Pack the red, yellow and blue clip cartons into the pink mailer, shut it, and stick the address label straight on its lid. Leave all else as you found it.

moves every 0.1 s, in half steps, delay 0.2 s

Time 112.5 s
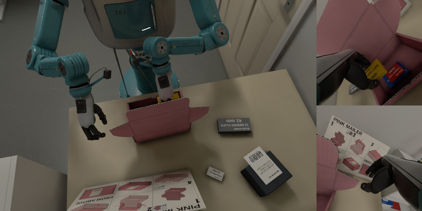C563 R440673319521597491489493401030t515524624i521569626m504570626e378661384 L490693352515599505481498598043t515483624i521425626m504425625e536671408

hold
L500500500
hold
hold
L502520499e508498502
L502542499e516498504
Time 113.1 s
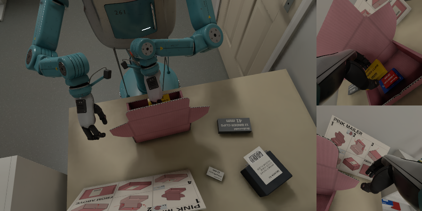C563 R440673319521597491489493401030t515524624i521569626m504570626e378661384 L486692351515599504478500598043t515483624i521425626m504425625e534669406

L503562501e513510511
L500574500e506524518
L500574500e500528521
L500566500e499524519
L501548502e499516514
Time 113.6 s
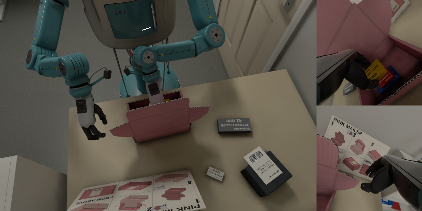C563 R440673319521597491489493401030t515524624i521569626m504570626e378661384 L486705351515599504479500598043t515483624i521425626m504425625e537671408

L501532502t501486497i500510498m500505499e501510509
L500516500t500495500i500503500m500502500
Lt500501500i500499500m500499500
Lt500501500i500498500m500499500
Lt500501500i500498500m500498500
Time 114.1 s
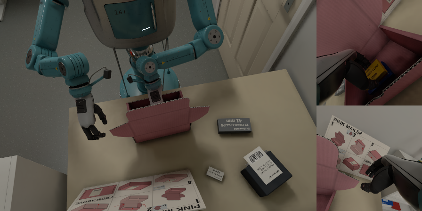C563 R440673319521597491489493401030t515524624i521569626m504570626e378661384 L486716351515599504479500598045t515484624i521425626m504424625e537675411

Lt500502500i500498500m500498500
Lt500505500i500494500m500494500
Lt500507500i500492500m500493500
Lt500504500i500494500
Lt500502500
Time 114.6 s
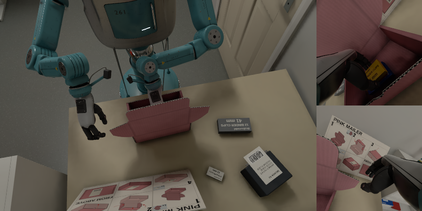C563 R440673319521597491489493401030t515524624i521569626m504570626e378661384 L486716351515599504479500598054t515488624i521419626m504419625e537675411

hold
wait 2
L500480500
L500456500t500496500i500502500m500503500
L502430499t500491500i500507500m500508500
L504410500497500499500t500488500i500511500m500512500
